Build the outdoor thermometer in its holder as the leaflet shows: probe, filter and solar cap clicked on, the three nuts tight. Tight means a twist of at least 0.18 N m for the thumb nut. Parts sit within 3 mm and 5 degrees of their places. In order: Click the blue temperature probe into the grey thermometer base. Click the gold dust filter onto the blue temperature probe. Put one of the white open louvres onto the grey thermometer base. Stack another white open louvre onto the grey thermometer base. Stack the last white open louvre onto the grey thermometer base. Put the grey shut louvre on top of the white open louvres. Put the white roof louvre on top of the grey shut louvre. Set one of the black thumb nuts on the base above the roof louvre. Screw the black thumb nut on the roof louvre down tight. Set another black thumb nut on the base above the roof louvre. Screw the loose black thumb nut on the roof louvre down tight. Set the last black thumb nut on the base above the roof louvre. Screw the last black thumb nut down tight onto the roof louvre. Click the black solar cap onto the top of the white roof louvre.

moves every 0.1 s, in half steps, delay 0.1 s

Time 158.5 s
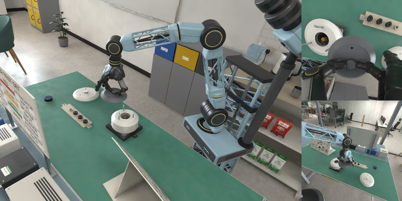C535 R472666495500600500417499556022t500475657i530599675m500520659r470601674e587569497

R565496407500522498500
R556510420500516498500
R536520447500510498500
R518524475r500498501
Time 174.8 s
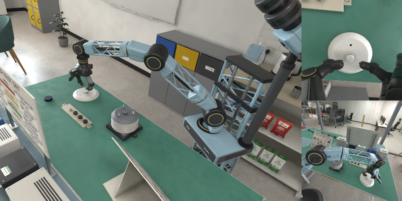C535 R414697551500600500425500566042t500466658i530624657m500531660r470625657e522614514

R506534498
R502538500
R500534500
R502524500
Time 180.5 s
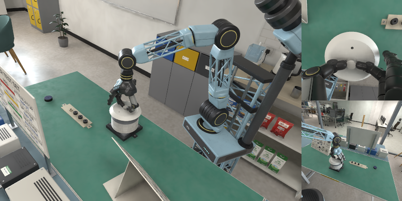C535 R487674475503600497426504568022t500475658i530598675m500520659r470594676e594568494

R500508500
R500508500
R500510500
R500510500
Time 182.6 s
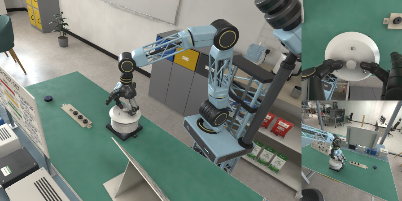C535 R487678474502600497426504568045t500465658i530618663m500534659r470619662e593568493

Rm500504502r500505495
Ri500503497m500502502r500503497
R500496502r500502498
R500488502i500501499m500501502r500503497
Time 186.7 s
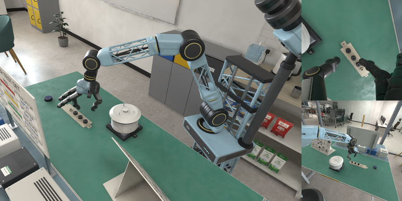C535 R431684478489599498404489475050t500457676i530625657m500530678r470625656e549589487

R496548500503492484500t500502499m500496499r500499501
R498532498501496492500t500504498i500496504m500491497r500495504
R502514500t500503500i500501500m500501500r500500501
R500506500t500503500i500499500m500499500
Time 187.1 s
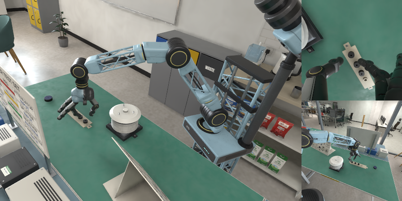C535 R431693478501600500405501470037t500464675i530624658m500525677r470622659e542594486

Rt500507499i500498501m500494499r500497503
Rt500501500i500501499m500503501r500501499
Rt500502500i500503497
Ri500506495
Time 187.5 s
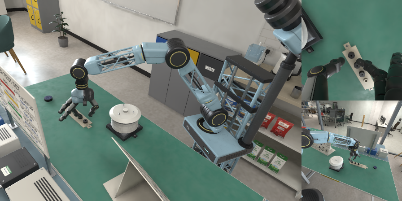C535 R431694478501600500405501470033t500468675i530619662m500525677r470623659e542594486

hold
Rm500501500
R500502500
R500510498i500501499
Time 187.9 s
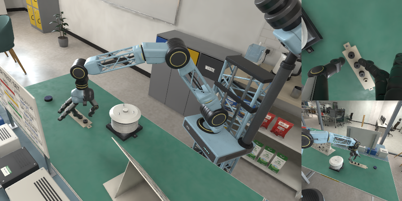C535 R431693478501600500405501470037t500469676i530624658m500530678r470625657e542594486

R502522496500500502500
R502532496
R500534498
R500532500i500502498
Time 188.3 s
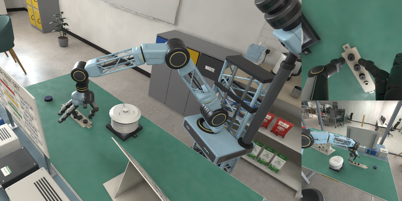C535 R431699478500600500405500470038t500469676i530623658m500530678r470625657e541595486

R500522500
R502510500
R500504500
hold
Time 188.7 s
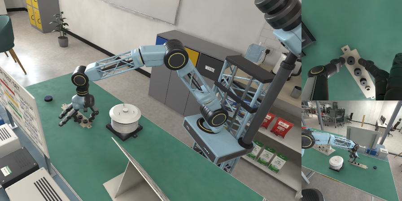C535 R431703478500600500405500470038t500469676i530623659m500530678r470625657e541596485

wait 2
Rt500503501i500502498m500496500
Rt500506501m500493500
Rt500509500m500490500
Rt500506500m500494500
Rt500506500m500494500
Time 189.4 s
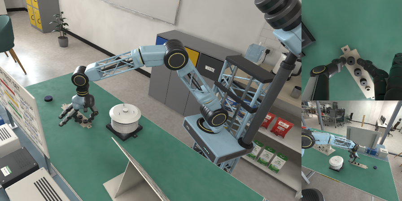C535 R431703478500600500405500470024t500475676i530622659m500522678r470625657e541596485

Rt500502499m500497499r500500501
Rt500505498i500500499m500492497r500496504
R498498500t500509497i500496503m500487495r500493506
R500488500t500510496i500493506m500486494r500490508
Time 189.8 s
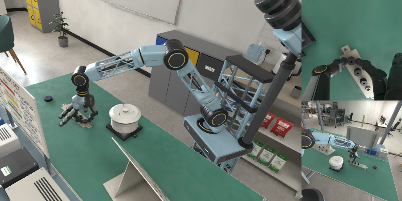C535 R431703478500600500405500470020t500476676i530620661m500520678r470623659e541596485

R500476500t500511497i500493505m500486495r500491507
R504452500500490500500i500495503r500494504
R508436499500474498500t500510497i500496503r500497502
R516432497500452500500i500493504
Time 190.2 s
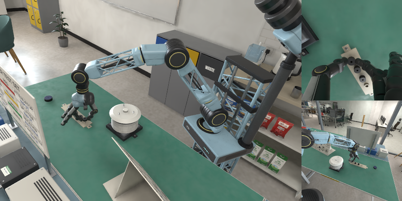C535 R431695477500600500407500464019t500477676i530610668m500519678r470607671e543593487

R524442494500434500500
R529448492500424500500i500496502r500503498
R533452489500422500500i500495503
R539458489500422500500i500494503
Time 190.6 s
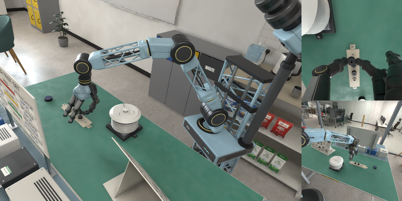C535 R437683476499600500436500423019t500477676i530604672m500519678r470605672e550587492

R543460489502422500500
R545466489502424498500
R545468487500424498500i500497501r500502498
R547470486500422500500
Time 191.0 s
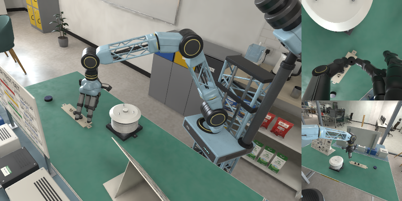C535 R446675473500600500490500401019t500477676i530598675m500519678r470606672e559582496

R551472486500422500500i500497501
R551474486500424500500
R549476486500424498500
R551478484502422498500
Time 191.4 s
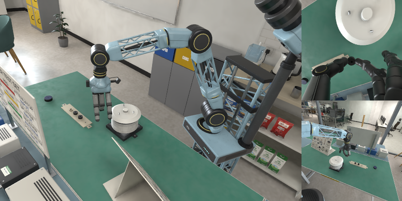C535 R457669470499600500547500412019t500477676i530595676m500519678r470602674e569576499

R551480484502422500500
R553480486500424500500
R555482486500424498500
R557490484500432498500
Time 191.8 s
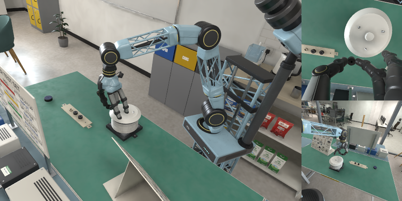C535 R469665467499600500589500454019t500477676i530595676m500519678r470602674e579572501

R555496484500444500500
R541506489500464500500
R523516492500484498500
R510514497500494498500
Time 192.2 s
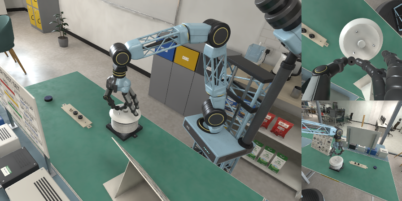C535 R479665464499600500599501488019t500477676i530595676m500519678r470602674e586570501

hold
hold
hold
hold
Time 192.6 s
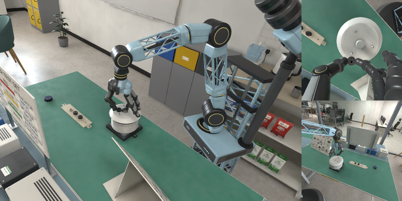C535 R480666464500600500599500490019t500477676i530595676m500519678r470602674e586570501

R500500500
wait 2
R500500502
R500502506
R503504508
R503504508
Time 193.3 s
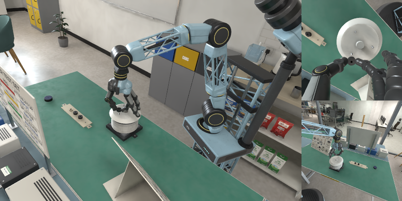C535 R480666465500600500599500490019t500477676i530595676m500519678r470602674e586570501

R501506508
R501508508
R500510504
R500510502
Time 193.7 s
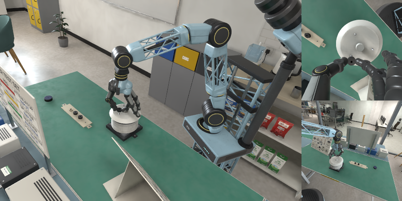C535 R480668466500600500599500490019t500477676i530595676m500519678r470602674e586570502

R500510502
R500510502
R500510500
R500510500
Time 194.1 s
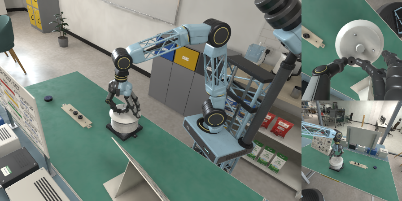C535 R480670466500600500599500490019t500477676i530595676m500519678r470602674e586570502

R500510500
R500508500
hold
hold
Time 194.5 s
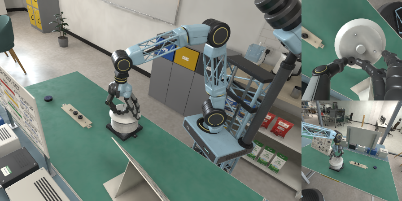C535 R480672466500600500599500490019t500477676i530595676m500519678r470602674e585570502

hold
R502500500500536500500
R502500500500570500500
R502500500500580500500
R502500500500582500500
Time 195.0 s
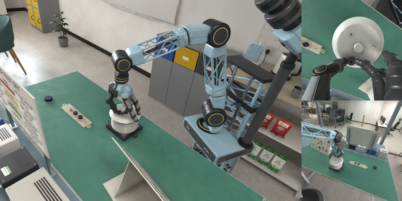C535 R480672466500600500590500457019t500477676i530595676m500519678r470602674e586570501

R502500500500582500500
R502500500500582500500
R502500500500580500500
R502500500500580500500
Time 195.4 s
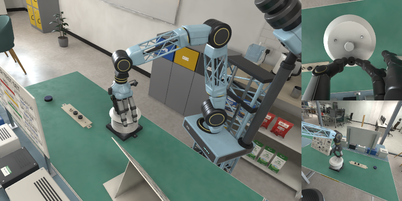C535 R480672466500600500548500413019t500477676i530595676m500519678r470602674e586570499

R502500500500582500500
R502500500500582500500
R502500500500582500500
R502500500500580500500
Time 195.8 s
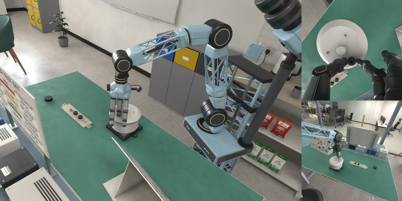C535 R480672466500600500489500401019t500477676i530595676m500519678r470602674e587570498

R502500500500580498500
R502500500500582498500
R502502498500582500500
R502500498500582500500
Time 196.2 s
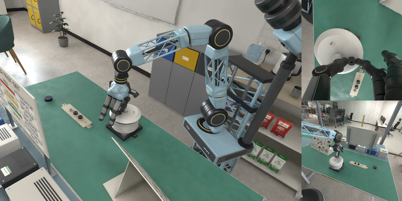C535 R480672466500600500433500426019t500477676i530595676m500520678r470602674e587570496

R502500498500580500500
R500502500500580500500
R502500500500582500500
R500500500500582500500
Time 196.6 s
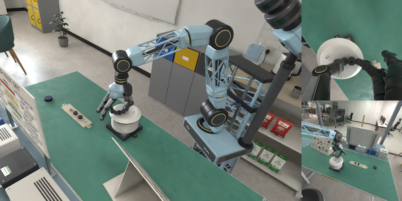C535 R480672466500600500402500479019t500477676i530595676m500520678r470602674e587570495

R500502498498580500500
R500502498498580500500
R500500500500582500500
R500502498500582498500
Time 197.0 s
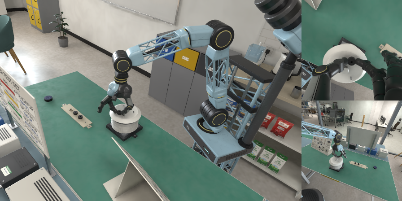C535 R480672466500600500408500540019t500477676i530595676m500520678r470602674e588570494

R500502500498580500500
R500502500500580500500
R500500500500580500500
R500502500500580500500
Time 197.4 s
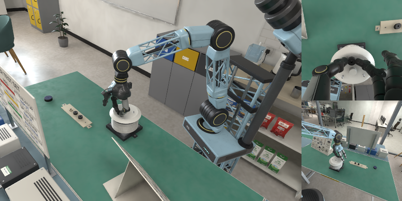C535 R480672466500600500448500586019t500477676i530595676m500520678r470602674e588570492

R500500500500582500500
R500502500498582500500
R500502500498580500500
R500500500500580500500
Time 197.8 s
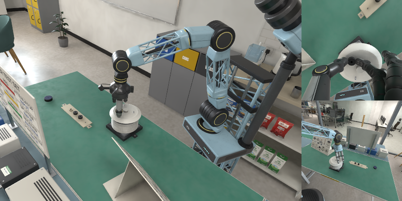C535 R480672466500600500508500600019t500477676i530595676m500519678r470602674e588570491

R500502500500582500500
R500502500500582500500
R500502500500578500500
R500502500500552500500
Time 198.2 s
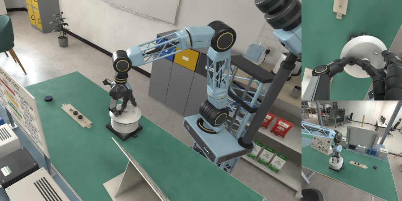C535 R480672466500600500564500576019t500477676i530595676m500520678r470602674e588570489

R500500500498520500500
R500502500
hold
Rt500509497m500488496r500506497
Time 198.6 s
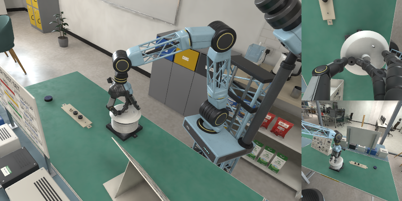C535 R480672466500600500576500565019t500477676i530595676m500519678r470602674e588570489

R500500500t500504499m500495499r500502499
R500498500t500499500m500500501r500499500
R500496500m500501500
R500492500t500499500r500498501
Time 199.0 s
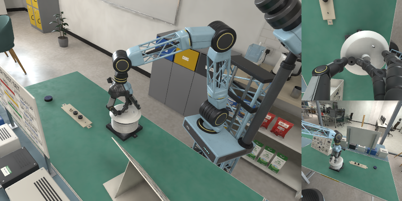C535 R480672466500600500576500565021t500476676i530595676m500521679r470602674e589570489

R500488500m500501499
R500486500t500498499i500505497m500502499r500505498
R500488500m500503500
R500490500t500498500i500514492r500511493
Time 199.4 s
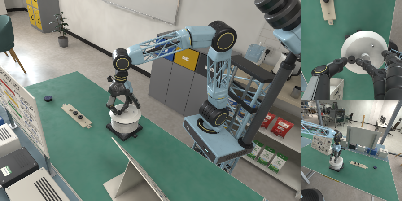C535 R480670466500600500576500565024t500475676i530597675m500522678r470605672e589570490

R500494500i500519489
Rr500514489
R500500500i500512492r500510492
Ri500509493r500507494
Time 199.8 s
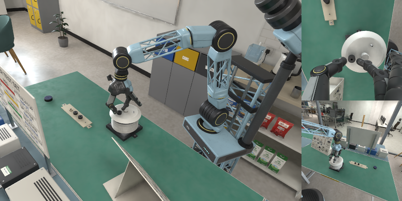C535 R480669466500600500576500565027t500473676i530616664m500524678r470614666e589570490

R500500500500498500500t500501500i500508493m500499500r500510491
R502500500502472500500t500505500m500496500
R502500500502440500500m500495500
R502500502500422500500t500501500i500501499m500498500
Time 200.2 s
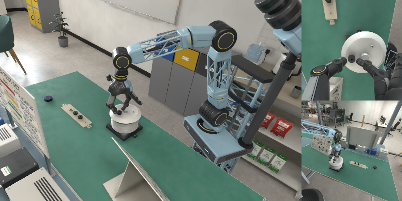C535 R480669466500600500565500576023t500475676i530624657m500522678r470618663e589570490

R500500502500418500500t500508497i500497503m500488496r500504496
R500498500500418500500t500502500i500501500m500498500r500506495
R500498500500418500500t500508498i500497503m500490497r500504496
R500500502500418500500t500498501i500501499m500504502r500506494
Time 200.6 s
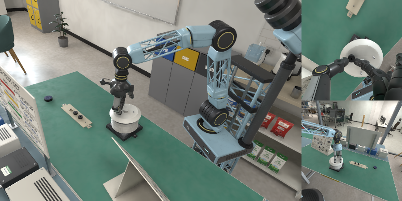C535 R480669466500600500508500600012t500480675i530624657m500515677r470620661e589569491

R500500500500418500500t500499501
R498500500500418500500t500497501
R498500500500418500500
R500500500500418500500
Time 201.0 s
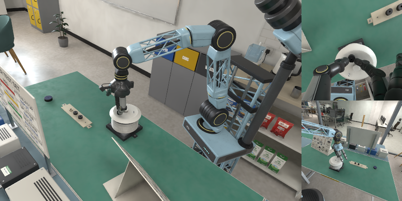C535 R480669466500600500448500585015t500480676i530624657m500518678r470624657e589569492

R500500498500418500500
R500500500500418500500
R500500500500418500500
R500498500500418500500
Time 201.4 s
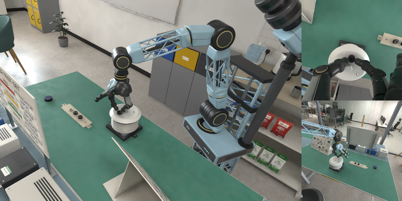C535 R480669466500600500407500538016t500479676i530624657m500518678r470624656e588569494

R500498500500418500500
R500500500500418500500
R500500500500418500500
R500500498500420500500
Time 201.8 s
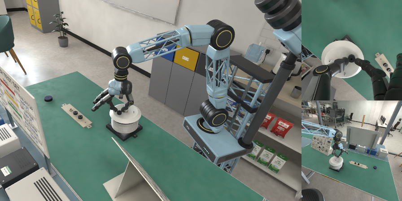C535 R480669466500600500403500476016t500479676i530624657m500518678r470624656e588569495

R500500498500420500500
R500500500500418500500
R502500500500418500500
R502500500502418500500
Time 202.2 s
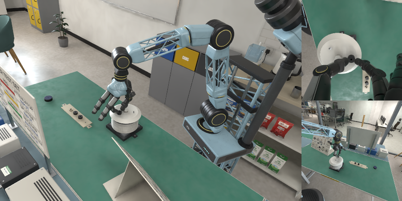C535 R480669466500600500436500423016t500479676i530624657m500518678r470624656e588569496

R500500500502418500500
R500500500500418500500
R502500500500418500500
R502500502500418500500
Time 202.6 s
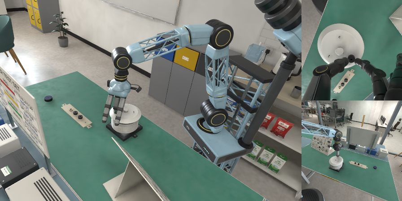C535 R480669466500600500493500400016t500479676i530624657m500518678r470624656e588569497

R500500500500418500500
R500500500500420500500
R502500500500418500500
R500500502500418500500
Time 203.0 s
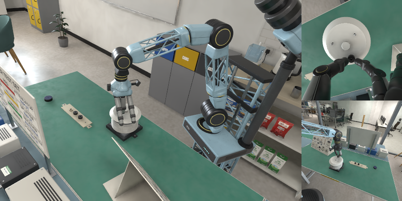C535 R480669466500600500553500415016t500479676i530624657m500518678r470625656e587569498

R500500502500418500500
R500500500502418500500
R500500500502418500500
R500500500500422500500
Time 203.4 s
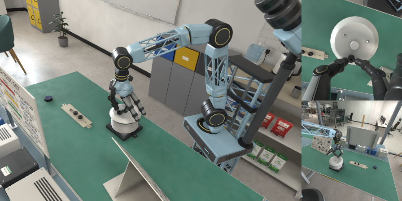C535 R480669466500600501593500463016t500479676i530624657m500518678r470625656e587569500

R500506502500448500500
R500512500
R500510498500526500500
R500504500498562500500
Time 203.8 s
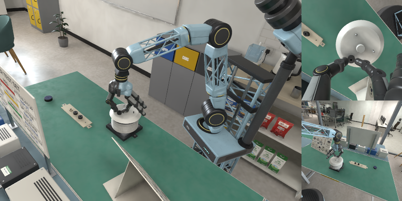C535 R480670466500600501600500491015t500479676i530624657m500518678r470624656e586570500

R500504500498580500500
R500504500500584500500
R500504500500584500500
R500504500500584500500
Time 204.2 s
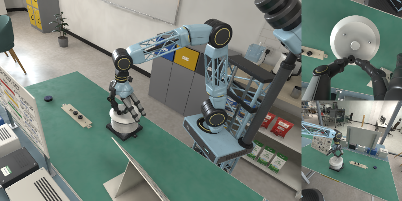C535 R480670466500600500578500438016t500479675i530624657m500519678r470625656e587569499

R500502500500586498500t500500501
R500502500500584498500
R500504500500584500500
R500504500500584500500
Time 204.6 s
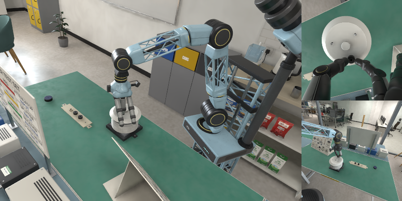C535 R480670466500600500527500404016t500480676i530624657m500519678r470625656e587570497

R500504500498584500500
R500504500498584500500
R500504500500584500500
R500504500500584500500
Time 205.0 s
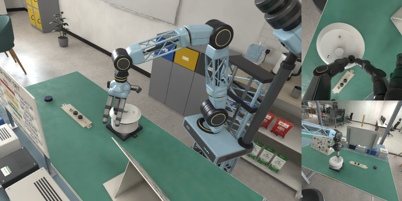C535 R480670466500600500465500407016t500480676i530624657m500519678r470625656e587570496

R500504500498584500500t500499500
R500504500498584500500m500499499
R500504500500584500500
R500504500500584500500m500498500
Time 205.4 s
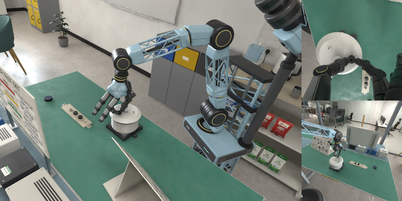C535 R480670466500600500416500445016t500480676i530624657m500519678r470625656e588570495

R500504500498584500500m500498500
R500504500498584500500t500498501
R500504500500584500500
R500504500500584500500
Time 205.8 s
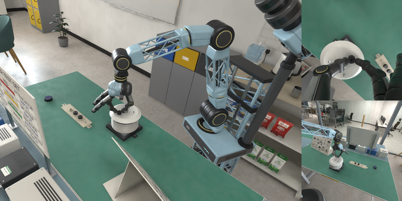C535 R480670466500600500400500505016t500480676i530624657m500519678r470625656e588570493

R500504500500584500500
R500504500500584500500
R500504500500584500500
R502504500500584500500
